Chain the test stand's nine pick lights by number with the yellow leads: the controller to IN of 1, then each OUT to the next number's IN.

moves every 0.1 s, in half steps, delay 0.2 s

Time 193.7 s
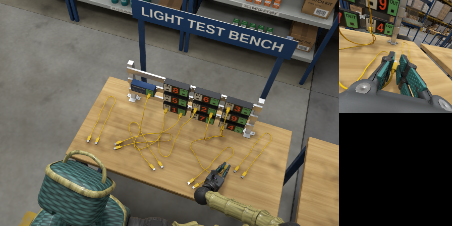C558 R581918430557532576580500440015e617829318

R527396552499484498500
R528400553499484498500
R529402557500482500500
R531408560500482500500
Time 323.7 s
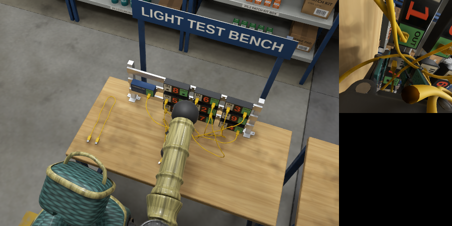C558 R537923501553498585499400498039e519805439

R477496438e492494502
R473494431e492494502
R474496428
R475496434
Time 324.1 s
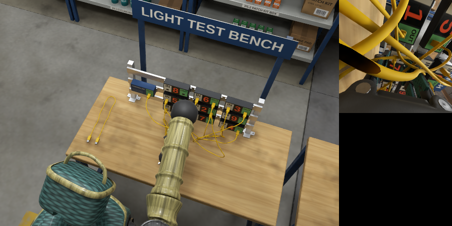C558 R533923490552498585500400498039e518804440

R481498447
R485498463
R490498476
R494498483
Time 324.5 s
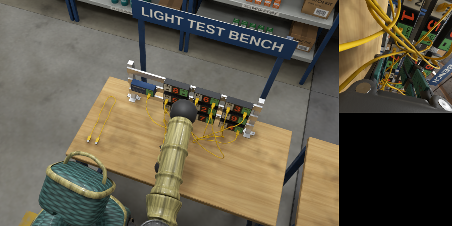C558 R528922476553498585499400498039e518805440

hold
R498500496
hold
hold
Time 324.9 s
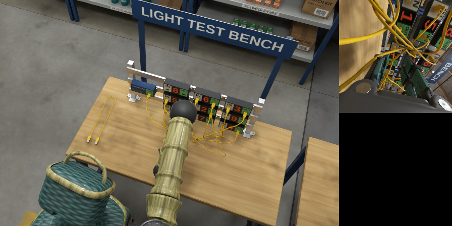C558 R527922474553498585499400498039e517805440

hold
hold
hold
R499500498
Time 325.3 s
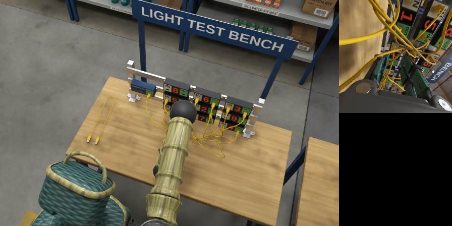C558 R527922473553498585499400498039e517805440

hold
hold
hold
R493494490482494500497
R483486480462484497500
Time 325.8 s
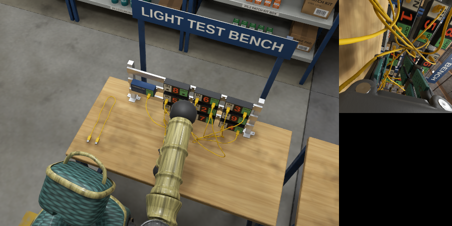C558 R527922473553498585499400498039e517805440

R474478471448474495500e469390493
R472478463438470494500e461370486
R470482459435462491500e453366479
R467488458431456488500
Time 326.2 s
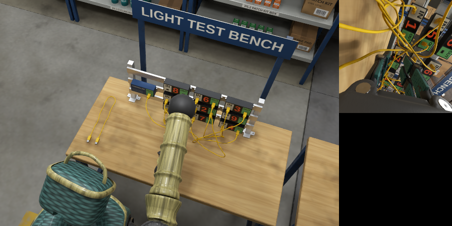C558 R523919468541524588495404528036e512784438

R469494457432450486500
R471496457435446487500
R471502457436444486500
R472506458439442486500
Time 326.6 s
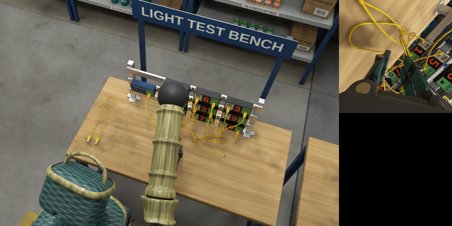C558 R516917459516563576470430565036e502759432

R472510458442438487500
R473514457443436489500
R474520459443436489500
R475522461445436490500
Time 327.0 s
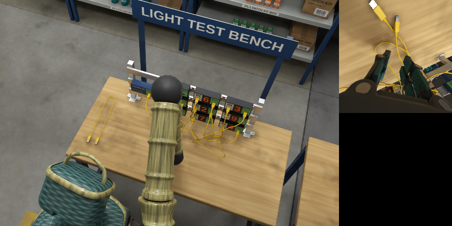C558 R510918449497590543434465567036e502746425

R478524462449438493500
R481526467453442495500
R484526472458450497500
R485524476463458499500
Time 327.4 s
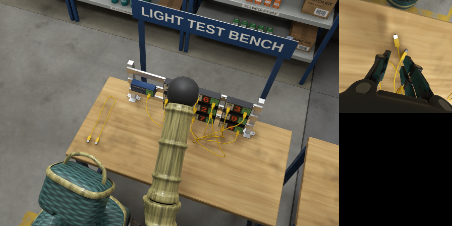C558 R505924440493600501407493537036e524749422

R486520482470468499500
R488516486479476499500
R492510488487484500500
R495506494491490500500
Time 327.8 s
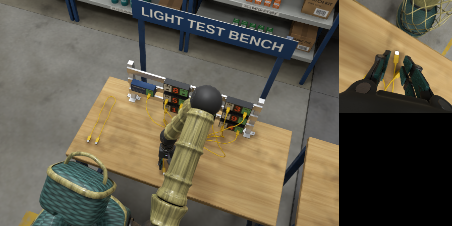C558 R502928435497596474400500509036e535760424

R498504496e510514502
R499502498497498499500e509508500
Re504504500
R498500501
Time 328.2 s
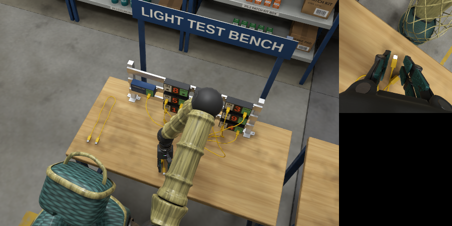C558 R501930433499595468400500503036e537763424

hold
hold
hold
R500518496500496500490
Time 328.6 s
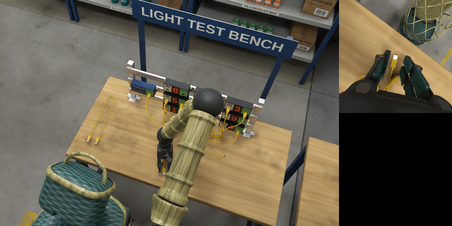C558 R501930433500595468400500502036e537763424

R499536494500492500500
R500534496500494500500
R500520500
R499510498
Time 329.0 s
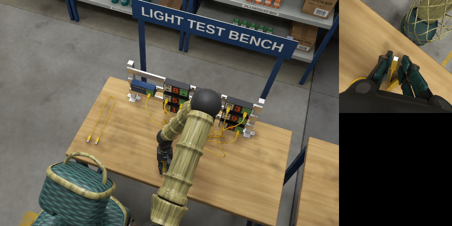C558 R501935432501595467400500498026e535768427

R499506498
hold
hold
hold
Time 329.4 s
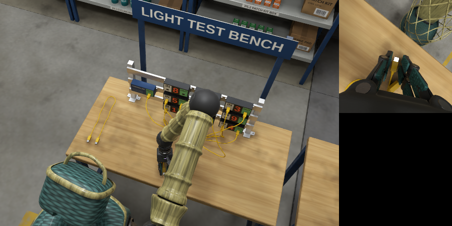C558 R501937432501595467400500498026e535769428

hold
R500498500500500500489
hold
hold
hold
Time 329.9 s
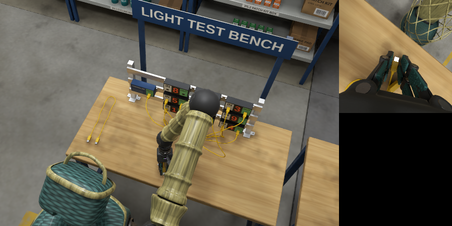C558 R501937432501595467400500498016e535769428

hold
hold
R499474498498506501500
R503450496496516502500
R509454495490538503500
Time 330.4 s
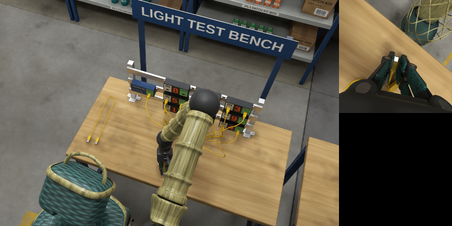C558 R501935432500594467400500500016e536767427

R512472494484560504500e585508460
R514484493481574507500e603522451
R516486492480580510500e608526444
R516484492482582514500e612528433
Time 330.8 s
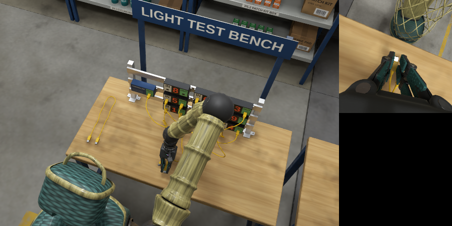C558 R503928431482591462408499540016e552766418

R514486493485584515500e615530422
R515490494489584517500
R516492496490582521500
R515494494493578522500
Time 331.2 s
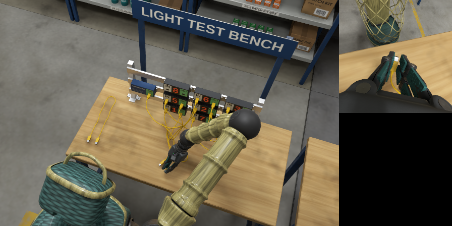C558 R506925430451583473450499587016e577773401

R515494494497576520500
R513496495500572518500
R512498496502566517500
R512500496504560516500
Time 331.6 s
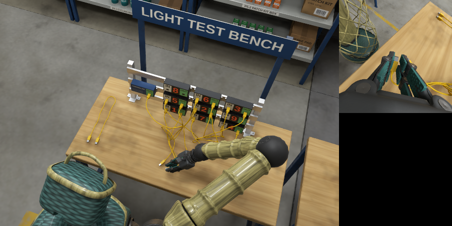C558 R510924429433574505506499600016e599783377

R511502499505550513500
R510502497505540509500
R508500498506536508500
R506500499506536508500
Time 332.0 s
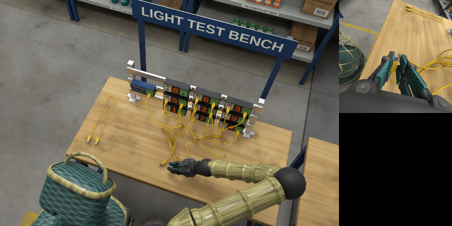C558 R512924429433567533544500590016e612798355

R507500496505532506500
R508500498505524504500
R504502498504518503500
R502502499504516503500
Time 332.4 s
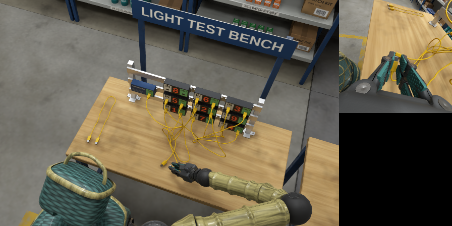C558 R514925428440563550564499577016e617811337

R502500499505518504500e505540457
R505500497505518504500
R504500498504518503500
R504500500504518503500
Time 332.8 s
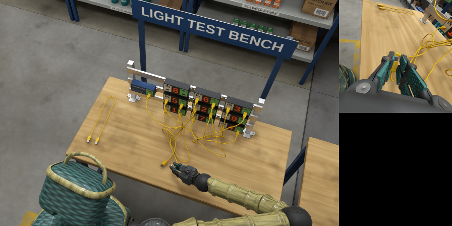C558 R515925428446560559573500568016e618820328

R503500501504518503500
R505502497506522503500e498520488
R510504497511540503500e497524499
R514506497514556506500e493534517
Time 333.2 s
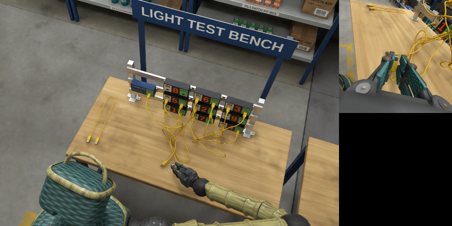C558 R516926428454557568583499556016e618824324

R514508497515564508500
R514510497516564505500
R513514495517564502500
R515516494516564501500
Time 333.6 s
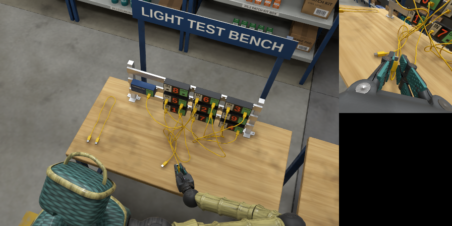C558 R519928427487547587599499515016e616833331

R517518494516564501500e458592576
R517528507517550498500e459584564
R515536524515530494500e463566551
R515536533511514494500
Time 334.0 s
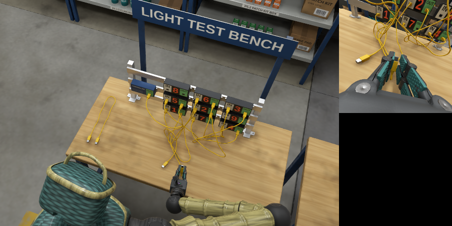C558 R523932427526536590596501472016e608851345

R512530532
R508520525
R504512516
R502508508
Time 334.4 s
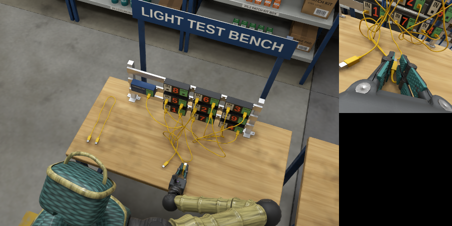C558 R526938434532531590594500466016e605856350

hold
hold
hold
hold
R499508503498500501492
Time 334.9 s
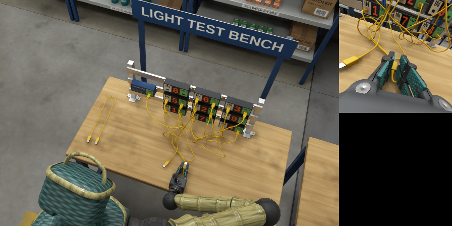C558 R526939435532531590594500466016e604856351

R499508503498500501492
R500506500498500501492
hold
hold
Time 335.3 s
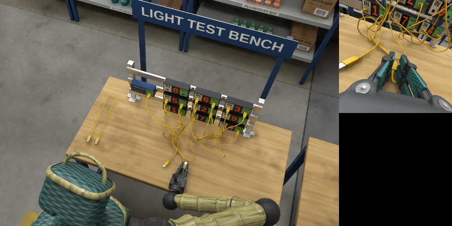C558 R526939435533531589594500466015e604856351

hold
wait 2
R501478502
R504448507
R515422521498500501500
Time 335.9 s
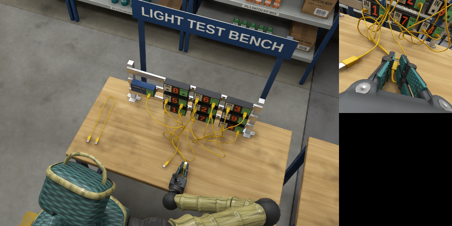C558 R527937435533531589594500466015e605855351

R529414535496502502500
R541410549493502504500
R547414561493502504500
R552434579495500503500e516452483
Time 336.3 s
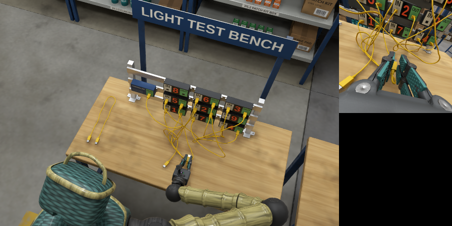C558 R533919442533535588594500465015e610842347

R551460595496500502500e505474502
R547486604
R543502609
R537510607
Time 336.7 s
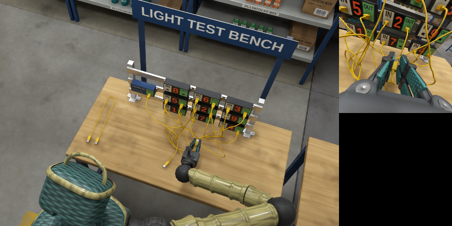C558 R544909462533538587593501464015e612835347

R533512595500500500500
R537518571
R540522551
R537528528
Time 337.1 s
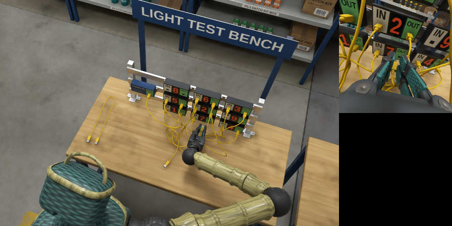C558 R553912483533538586593501464015e609835356

R531526509
R522520500
R513512500
hold
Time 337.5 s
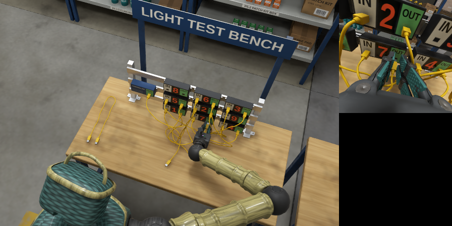C558 R560917487533538587593501464015e609836356

R503502501
hold
hold
hold
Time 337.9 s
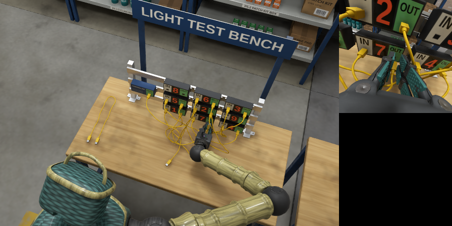C558 R561918487533538587593501464015e609836356

hold
hold
hold
hold
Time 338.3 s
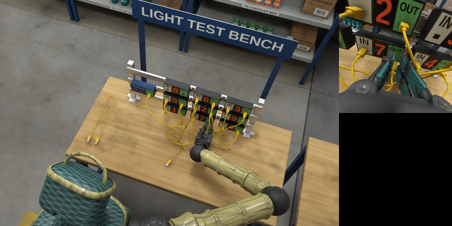C558 R561918487533538587593501464015e609836356

hold
hold
hold
R497498504497500504500
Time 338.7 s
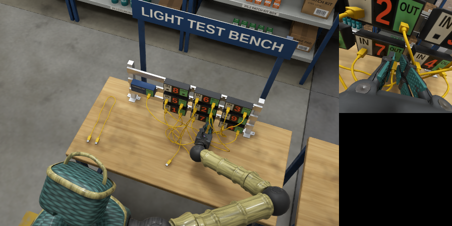C558 R561918487533538587593501464015e609836356

R497496508497500506500
R498496510496498505500
R498498510496498502500
R501498511498500501500e497504504
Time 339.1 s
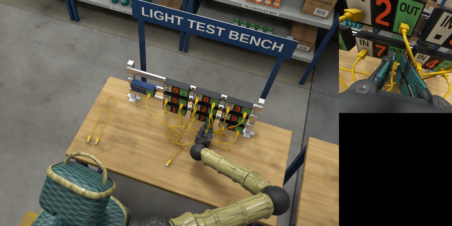C558 R561918488531541586593504464015e609835357

R501500511e498506501
R502500508
R503498510
R504498512
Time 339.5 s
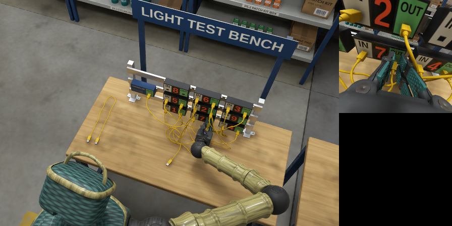C558 R561918490531542585593504464015e608836357

R498500501500500500500
R500500500
hold
hold
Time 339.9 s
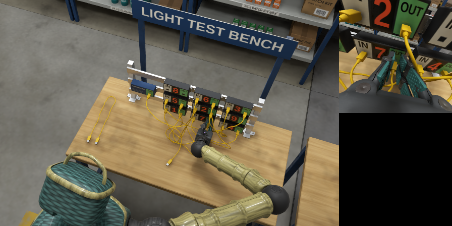C558 R561918490531542585593504464015e608836358

hold
hold
hold
R499500498502500499500
R497502495
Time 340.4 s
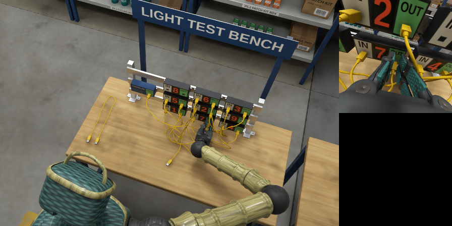C558 R561918490531542585593504464015e608836358

R497504495502500499500
R499506498
R500502504
R502500508
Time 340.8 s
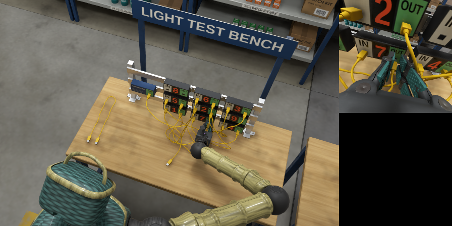C558 R561919490531541586593504464015e608836357

R504500512
R506500515
R499500498
hold
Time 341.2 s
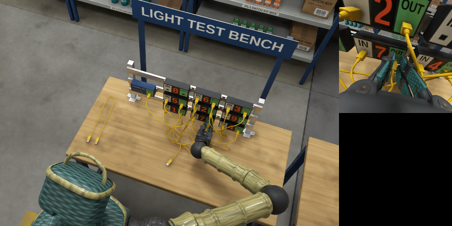C558 R561919490531542585593504464015e608836358

hold
hold
hold
hold
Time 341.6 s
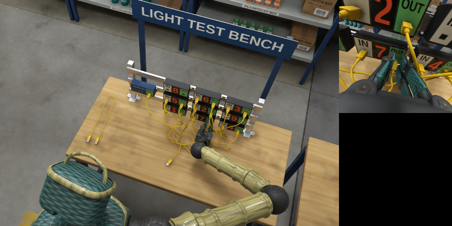C558 R561919490531541586593504464015e608836358

hold
R501498502
R502498504
R502498504502500499500
R502498504
R503498505
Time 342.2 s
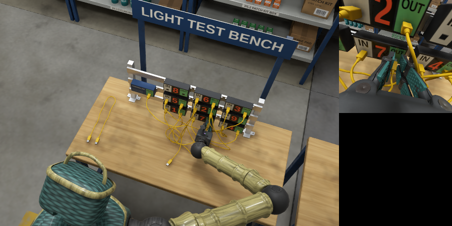C558 R561919490531542586593504465015e608836358

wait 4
R501498506
R503496505
R505498504
R505500504
